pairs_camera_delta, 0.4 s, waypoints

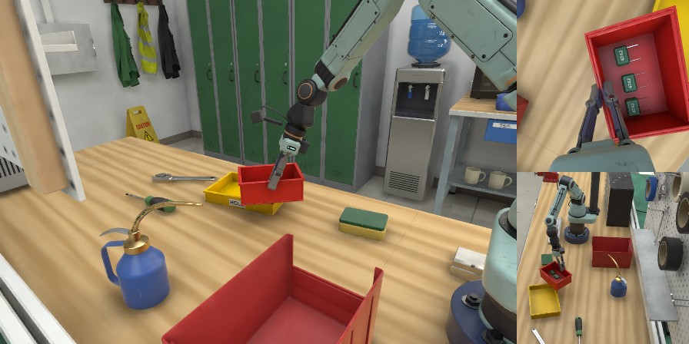R 33 19 692, -36 87 33, -7 -38 92, 3. Camera 402, -5 -92 -38

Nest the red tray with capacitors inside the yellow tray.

position x=-67 y=-28 z=+97 rotation rx=+1.8 ry=+23.4 rz=+10.0 grip=-3
